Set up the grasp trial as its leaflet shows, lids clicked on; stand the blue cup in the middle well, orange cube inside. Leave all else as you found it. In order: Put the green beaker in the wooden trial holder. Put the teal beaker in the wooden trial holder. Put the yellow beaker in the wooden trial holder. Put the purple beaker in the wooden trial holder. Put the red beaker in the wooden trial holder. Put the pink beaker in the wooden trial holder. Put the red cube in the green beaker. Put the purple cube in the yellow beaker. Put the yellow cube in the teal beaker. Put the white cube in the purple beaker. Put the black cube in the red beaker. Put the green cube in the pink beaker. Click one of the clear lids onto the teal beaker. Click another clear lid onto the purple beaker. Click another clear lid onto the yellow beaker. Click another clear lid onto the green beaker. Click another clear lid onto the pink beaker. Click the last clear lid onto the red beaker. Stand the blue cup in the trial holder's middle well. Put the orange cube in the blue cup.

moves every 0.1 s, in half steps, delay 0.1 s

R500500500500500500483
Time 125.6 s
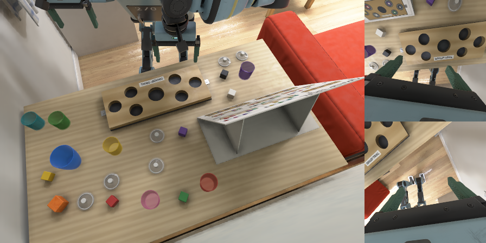C566 R405635402500600499400500500110e336606428 L490639368500600500400500500110e559599398

R495506488 L513500497
R489514470500502500471 L533502489
R482524444500504500500 L562502480
R476532422500506500500 L585502473
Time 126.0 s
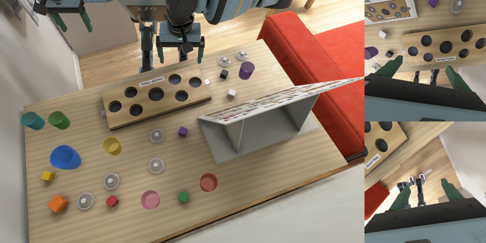C566 R403637397500600499400500501075e336607427 L495640366500600499400500500110e562600399

R473538409500506500500e505520482 L598502469e561514529
R470542406500506500500e508518479 L604504467
R469542405499508501500e510516478 L604502467
R470542403499508501500 L603504468
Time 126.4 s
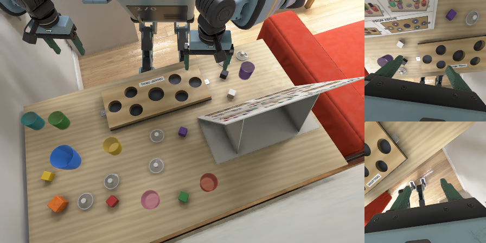C566 R397645378501600500400501506075e337612423 L517640359500600500400500500110e574604404

R469540402499506501500 L603502468500500500500
R469542402500506500500 L601502466
R469540405500506500500 L587502471
R470542403497508500500e532512461 L565502480
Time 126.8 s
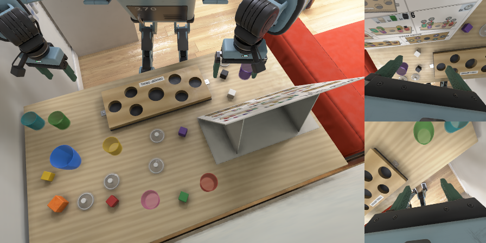C566 R390654357500600501401500511075e341616416 L538641352500600500400500500110e583608410

R470540403497508500500e538508458 L538502488
R469540405499506501500e544512456
R474534419499504501500e542514460 L501500499
R481528439499504501500e534512470
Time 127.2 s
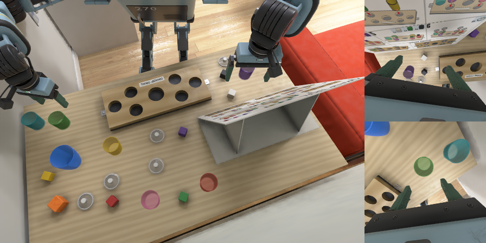C566 R383663337500600501401500516075e349618407 L545641350500600500400500500110e586609411

R491514463e522504483
R497504484
hold
hold
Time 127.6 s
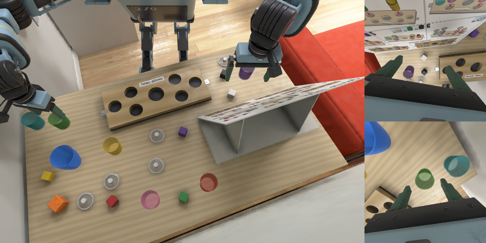C566 R381665331500600501402500518075e354620402 L545641350500600500400500500110e586609411

R500502500
R501514499
R503528500
R503536500
R500540500
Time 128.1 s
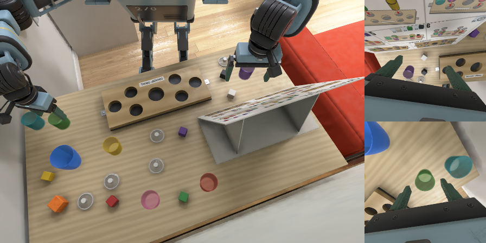C566 R382668331500600500402500518075e354621402 L545641350500600500400500500110e586610411

R500538500499502499500
R500530500499502499460
R500518500500500500460
R500506500500500500460
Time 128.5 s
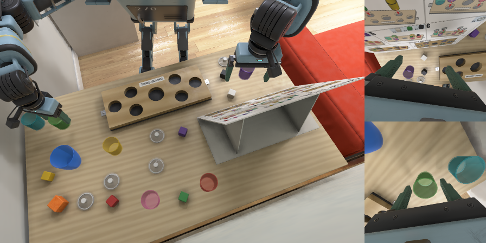C566 R382676331500600500402500518066e353625402 L545641350500600500400500500110e586610411

R500502500500500500460
R500502500500500500490
R500500500500500500490
R501494501500500500490
R510478502500498500500
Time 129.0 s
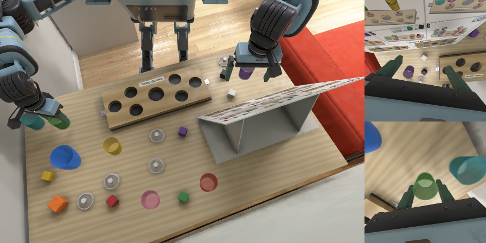C566 R382677331500600500402500518054e353625402 L545641350500600500400500500110e586610411

R524460506
R557458513500496500500
R586466522500494500500
R602476525500492500500e531478481
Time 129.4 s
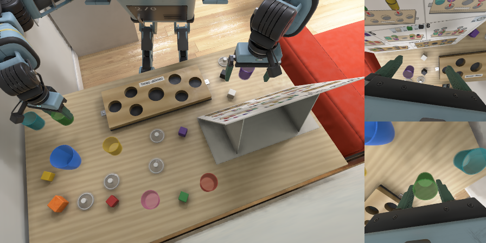C566 R390670333500600500401500516054e354622402 L545641350500600500400500500110e586609411

R606484526500492500500
R608492525500492500500
R608496525501494499500
R607498528501494499500
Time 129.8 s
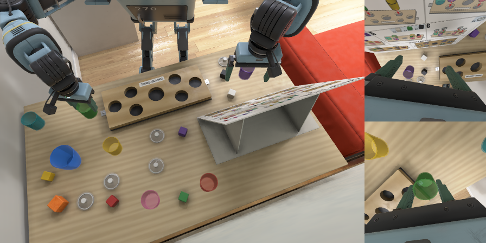C566 R413667338500600500401500510054e362619397 L545641350500600500400500500110e586609411

R607498528500492500500
R606498526500492500500
R608498525500492500500e567490476
R608498525500494500500e572488482
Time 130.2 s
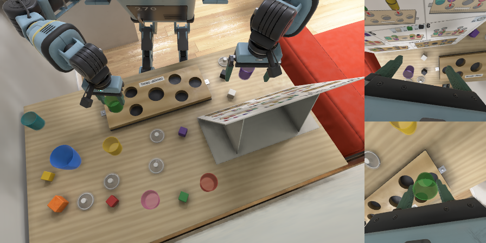C566 R437666344500600500400500505054e374618392 L545641350500600500400500500110e586609411

R606496526499494499500e573490483
R607496528499492499500e577496485
R606496526500492500500e584496490
R609498526500494500500e593496493
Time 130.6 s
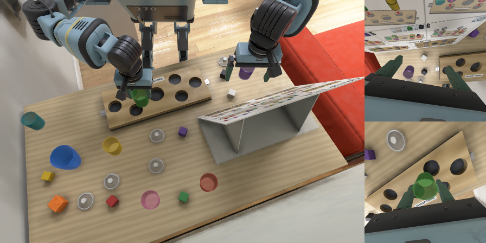C566 R463665350500600500400500499054e395616387 L545641350500600500400500500110e586609411

R606500526500494500500e592498499
R606498526499492499500e592498504
R602498525499492499500
R582498521
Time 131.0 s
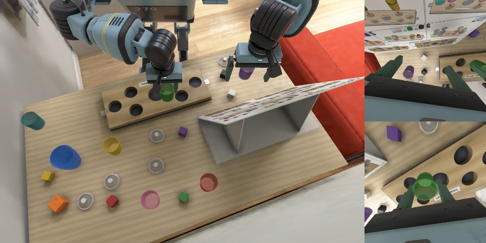C566 R483665355500600500400500494054e411616387 L545641350500600500400500500110e586610411

R557500516500496500500
R528498507
hold
hold
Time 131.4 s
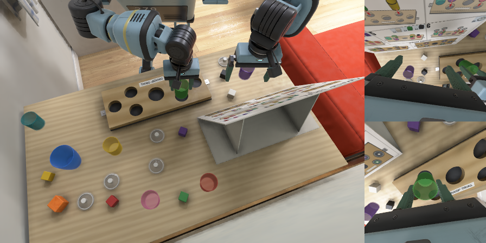C566 R494665358500600500400500492054e423616389 L545641350500600500400500500110e586610411

R500500500
R500504500
R501518501
R501532504
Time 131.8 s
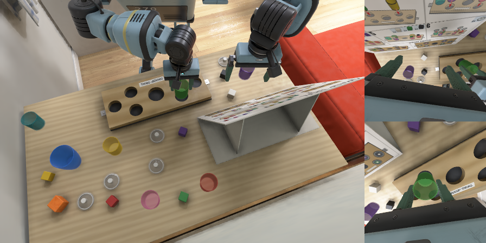C566 R494666358500600500400500492054e423617389 L545641350500600500400500500110e586610411

R501542504
R500544500
R500532500
R500516500501500499516
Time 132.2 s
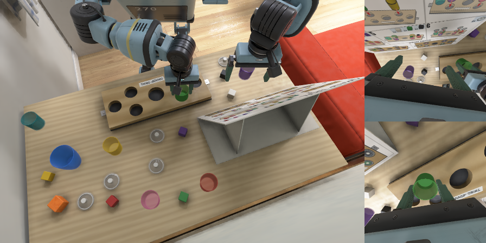C566 R494674359500600500400500492054e423620388 L545641350500600500400500500110e586610411

hold
hold
hold
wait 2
R500478500
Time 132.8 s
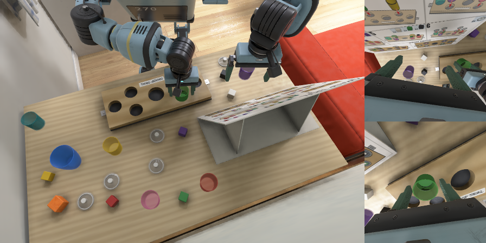C566 R494675359500600500400500492070e423621388 L545641350500600500400500500110e586610411

R494456500500502500500
R471444494497510500500
R443444487497520500500
R417458482497526500500
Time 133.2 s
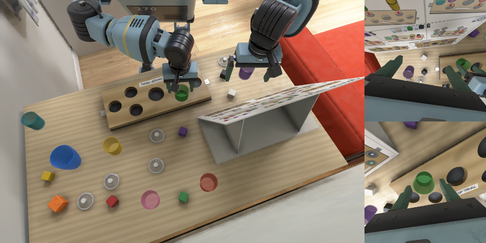C566 R490666358500600499400500497070e417616388 L545641350500600500400500500110e586610411

R404478479497528500506
R398492478496528501500e408488499
R397498477496528501500e410488504
R395502478497528503500e412496509
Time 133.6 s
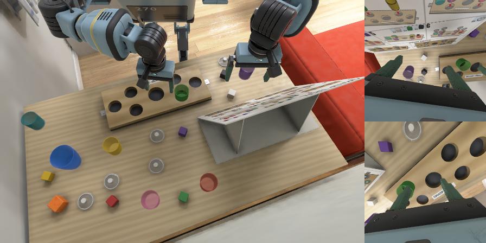C566 R472662354500600497401500515076e401613387 L545641350500600500400500500110e586610411

R395504478499528501500e417498512
R398504478499528501500
R398504478497528503500
R395504478497528503500
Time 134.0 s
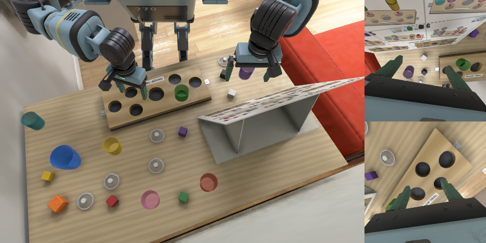C566 R446662348498600494408500538076e379613391 L545641350500600500400500500110e586610411

R395504478497528503500
R395504478497528503500
R398504478497526503500
R396504480497526503500e446498529
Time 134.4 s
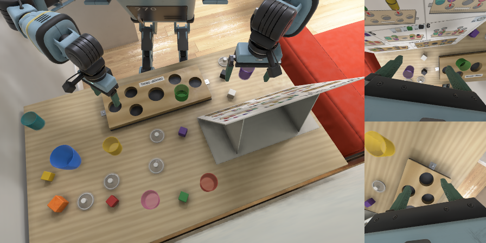C566 R426663344496600493416500555076e368614395 L545641350500600500400500500110e586610411

R395504478497528503500
R395502478497528503500
R396506480498528504500
R398506478498528504500
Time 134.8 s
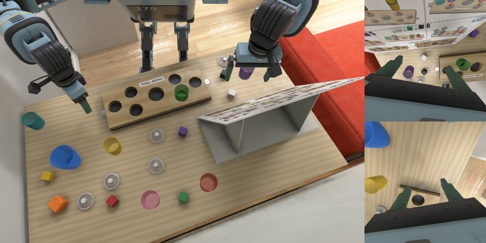C566 R404664340492599492429500571076e356615402 L545641350500600500400500500110e586609411

R396504480497528503500
R395504478497528503500
R395504478498528504500
R396504480497528505500e485498513
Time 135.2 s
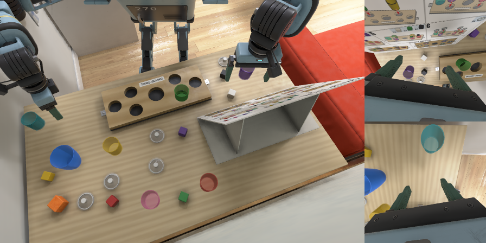C566 R378665335488599493448500586076e348618407 L545641350500600500400500500110e586609411

R402502480497526505500
R423500485498520504500
R445502490500514503500
R472502495
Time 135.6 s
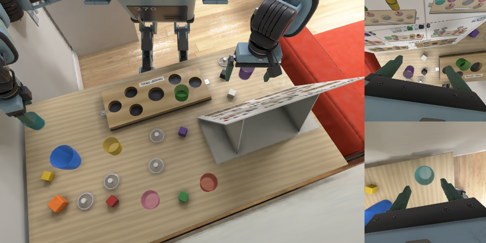C566 R359665331484599494464500593076e347618409 L545641350500600500400500500110e586610411

R490502498500502500500
R500500500
hold
hold
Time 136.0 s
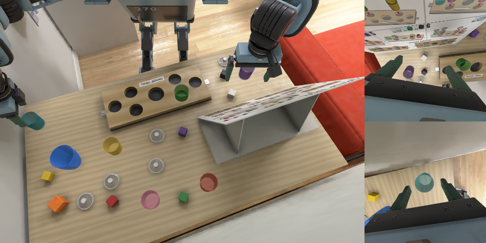C566 R357666331484599494466500594076e347618409 L545641350500600500400500500110e586610411

hold
R500514497
R500526494
R500536494
